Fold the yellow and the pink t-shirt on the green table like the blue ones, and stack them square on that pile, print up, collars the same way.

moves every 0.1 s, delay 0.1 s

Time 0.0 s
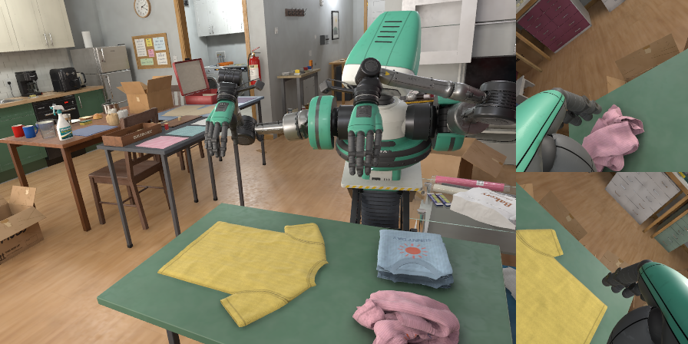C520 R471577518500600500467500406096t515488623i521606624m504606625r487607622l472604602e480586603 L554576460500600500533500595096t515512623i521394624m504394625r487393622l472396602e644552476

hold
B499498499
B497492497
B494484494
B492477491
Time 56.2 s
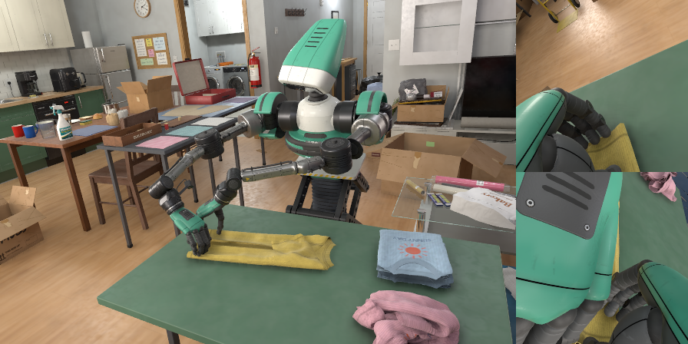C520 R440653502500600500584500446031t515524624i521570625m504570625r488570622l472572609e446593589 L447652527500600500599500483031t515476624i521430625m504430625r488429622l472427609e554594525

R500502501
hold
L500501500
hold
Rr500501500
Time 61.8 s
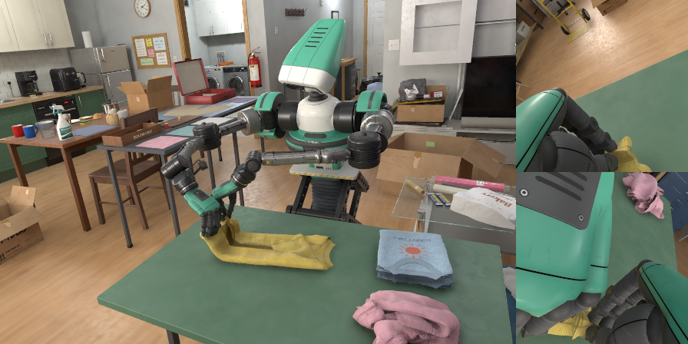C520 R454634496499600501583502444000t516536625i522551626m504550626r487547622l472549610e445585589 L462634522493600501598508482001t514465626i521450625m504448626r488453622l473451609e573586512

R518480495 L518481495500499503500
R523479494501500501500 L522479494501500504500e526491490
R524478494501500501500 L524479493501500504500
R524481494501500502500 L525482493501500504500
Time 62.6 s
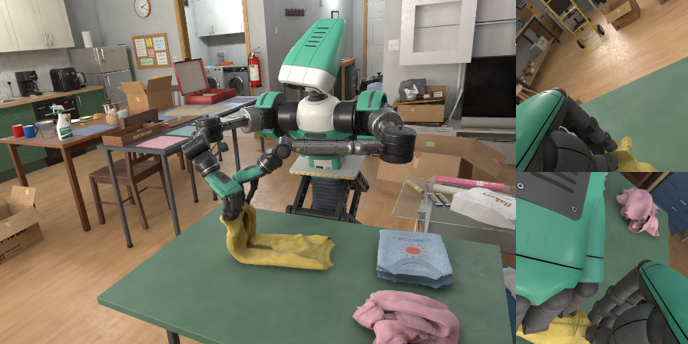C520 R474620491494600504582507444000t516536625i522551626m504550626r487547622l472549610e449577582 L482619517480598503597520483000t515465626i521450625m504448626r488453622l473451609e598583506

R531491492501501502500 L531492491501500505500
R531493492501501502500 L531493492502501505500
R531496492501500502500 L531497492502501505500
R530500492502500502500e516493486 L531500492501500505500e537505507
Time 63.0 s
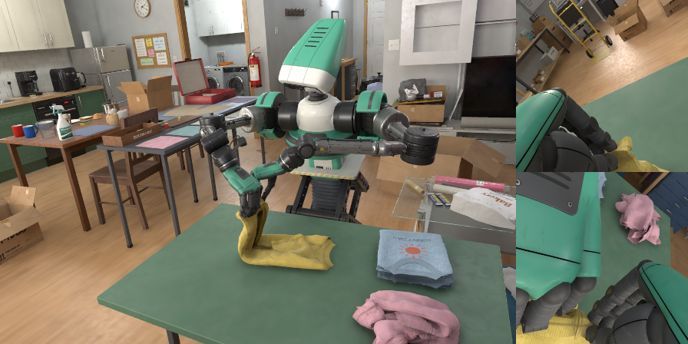C520 R487617487491599506582510443000t516536625i522551626m504550626r487547622l472549610e455575577 L495617513472596505595528483000t515464626i522450625m504448626r488453622l473451609e614586507

R530504492502501502500 L531505492501500506500e537505509
R530507491501501502500 L531508492501500506500
R530510492501501502500 L531511491501500506500
R530512492501501502500 L531512492501500506500
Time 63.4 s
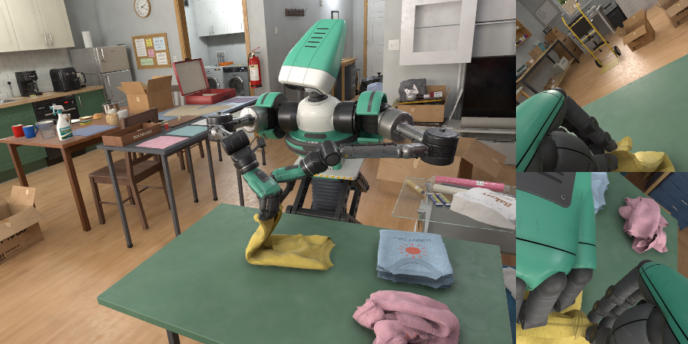C520 R500620483488599509581515443000t516536625i522551626m504550626r487547622l472549610e462574571 L508620509464593506592537484000t514464626i522450625m504448626r488453622l473451609e630589511

R529513492501501502500 L529513493502500506500
R527514493501500503500 L528515493502500506500
R526515493502500502500 L527517493501501505500
R526517493501500502500 L526519493501501505500
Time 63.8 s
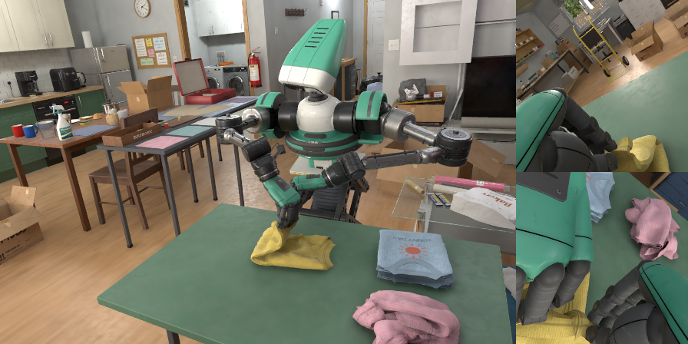C520 R512626480485598511580519442000t516536625i522551626m504550626r487547622l472549610e471576565 L520626506456589508588545485000t514464626i522450625m504448626r488453622l473451609e642592519

R525520493501500502500e523504490 L525521494501500505500
R523522494501500502500 L524522494501500506500
R521522494501500502500 L522523494501500505500
R520524495501500502500 L520524495501500504500
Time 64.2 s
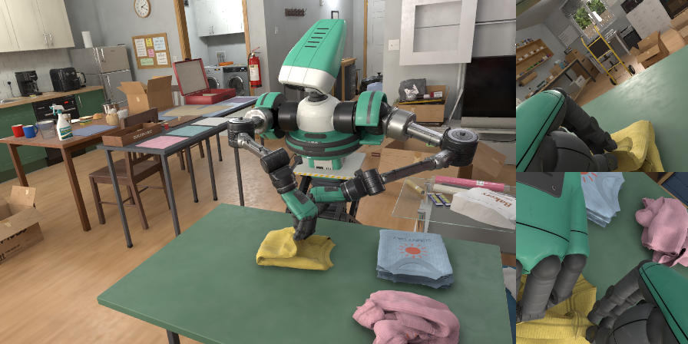C520 R522635477482597513579522443000t516536625i522551626m504550626r487547622l472549610e482579561 L529635503449585509584552486000t514464626i522450625m504448626r488453622l473451609e650595525

R518525495501500502500 L518525496500500504500
R516526495501500502500 L516525496500500504500
R511520497 L512520497
R507514498500500501500 L507513498500501502500
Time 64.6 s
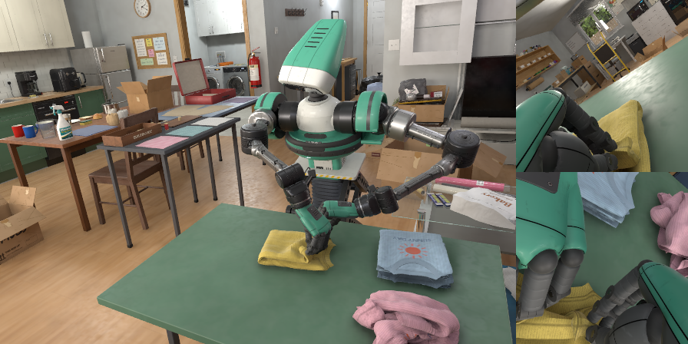C520 R528645475480597515579525443000t516536625i522551626m504550626r487547622l472549610e492584558 L536645501444582509581557486000t514464626i522450625m504448626r488453622l473451609e653598529

R503507499 L503506500500501501500
hold
hold
hold
hold
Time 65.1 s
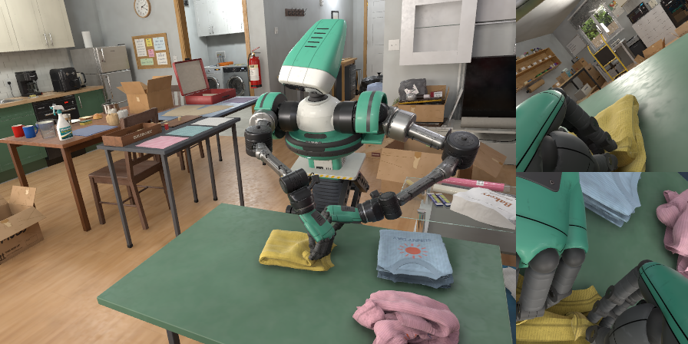C520 R529647475479597515578526443000t516536625i522551626m504550626r487547622l472549610e494585558 L537646501444582510581557486000t514464626i522450625m504448626r488453622l473451609e653599529

Rm500495498
Rt500512496i499497499m500500499r500505500l499505500 Lt502486495i499504498m500500498r499495501l499495501
Rt500500498i499508500m500510500r499513500l499511501 Lt501499498i500492501m500492500r499486501l498487501
Rt500492499i499514500m500517500r500517500l500517500 Lt501508499i500484501m500487500r499483500l499484501
Rt500489499i500517500m500515499r501512500 Lt501510499i500482500m500487500r501488499l500484500
Rt500490500i500511499r501509500l501507499 Li500484499r501491499l502493499
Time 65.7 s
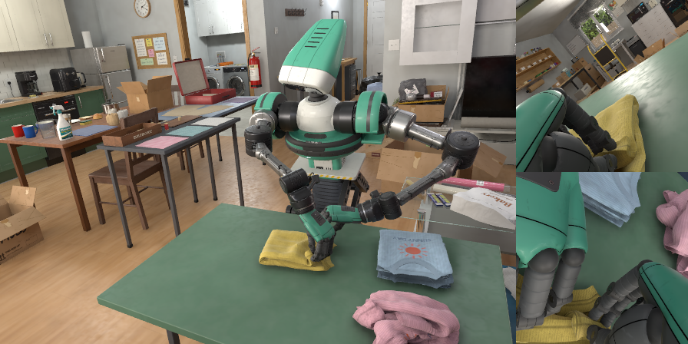C520 R529647475479597515578526443013t515533624i521560626m504562626r487561622l471562610e494585558 L537646501444582510581557486012t515467625i521442627m504438625r487439622l471437610e653599529

Rt500496501i500504500m500502500l501505499 Lt500504500i500494499m500497500l501496499
Rt500499501i500499500
Li500502499
Ll500499500
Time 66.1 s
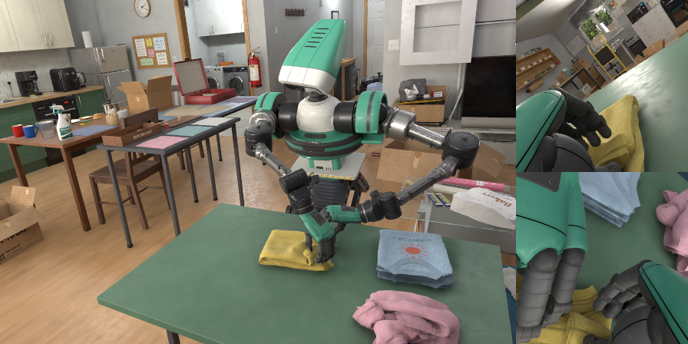C520 R529647475479597515578526443025t515526625i521567626m504567625r488567622l473569609e494585558 L537646501444582510581557486026t515474625i521432626m504433625r488433621l472431609e653599529

Li500501500
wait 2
R501500500499500498500 L501500500500500496500
R503500500498500496500 L502500500499500492500e499490496
R505501499496500495500 L503500499498500489500
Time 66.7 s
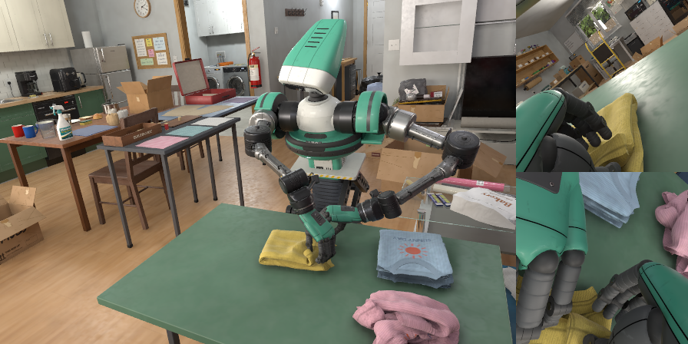C520 R530647475482597514579523443025t515527625i521567626m504567625r488567622l473569609e492586559 L537647501448585510584553485025t515474625i521433626m504433625r488433621l472431609e652597528

R507501499495500493500 L505500498497500487500
R508502499495500493500 L507500498498500487500
R508501498495500493500 L507500498498500488500
R508501498496500494500 L508500498498500489500
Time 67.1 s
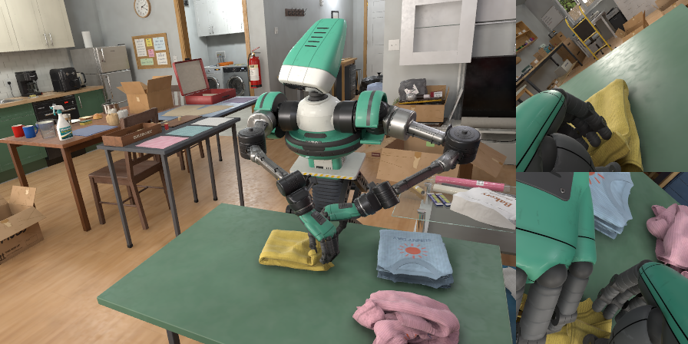C520 R533648474491599506581511442025t515527625i521567626m504567625r488567622l473569609e487588560 L540647500464593506592536484025t515474625i521433626m504433625r488433621l472431609e652593527

R508501499496500494500 L509500498498500490500
R509500499496500494500 L509500498499500491500
R509500498496501495500 L510500497499500492500
R510500498496500495500 L510500497498500492500
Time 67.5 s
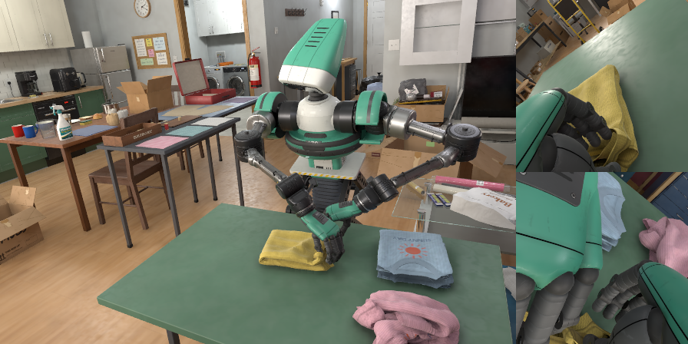C520 R537648473499600500581501441025t515527625i521567626m504567625r488567622l473569609e484590561 L545648499477597504596523483025t515474625i521433626m504433625r488433621l472431609e652591526

R510500498496500494500e496503501 L510500497499500493500
R511499498496500494500 L511499497499500494500
R510499497496500495500 L511498497499500495500
R509498498497500495500 L509497498499500496500
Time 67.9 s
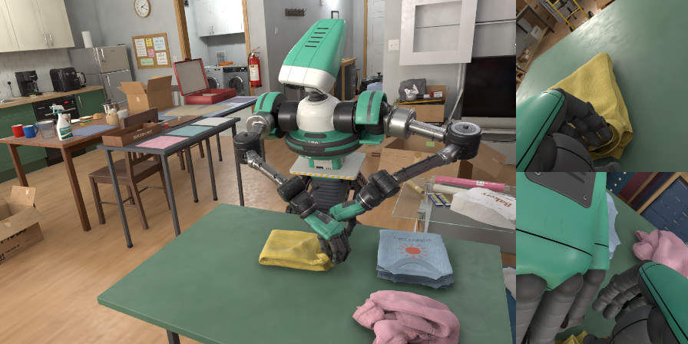C520 R542648471507600494581491442025t515527625i521567626m504567625r488567622l473569609e483592562 L550648497486599502598514483025t515474625i521433626m504433625r488433621l472431609e653590527

R507497499497500496500 L507497498500500496500
R504496500 L504496499
R503495500499500499500 L502494499
R502492499 L502493500
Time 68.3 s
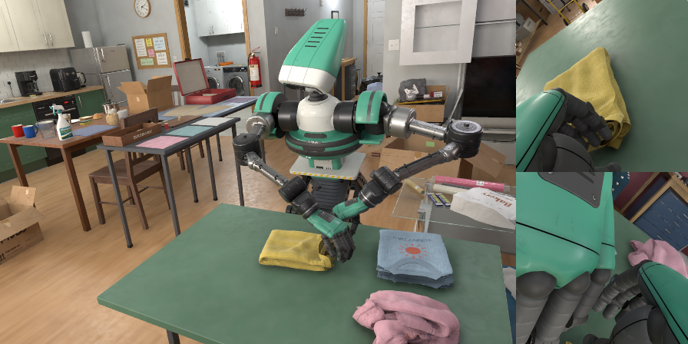C520 R544647471511599492580486442025t515527625i521567626m504567625r488567622l473569609e483593562 L552646497490599502598510483025t515474625i521433626m504433625r488433621l472431609e653589527

R501491500 L502491500
R501489500 L501490500
R501487500 L501488500
R501485500 L501487500
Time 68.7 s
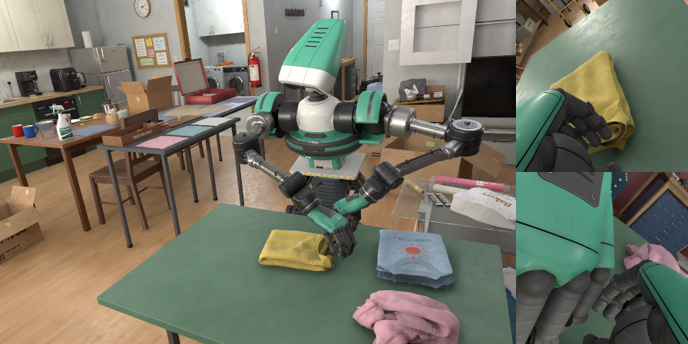C520 R545642471511599492580486442025t515527625i521567626m504567625r488567622l473569609e483591562 L553642496490599502598510483025t515474625i521433626m504433625r488433621l472431609e654588527

R500486500 L500486500
R500489500 L500489500
R500491500 L500492500
hold
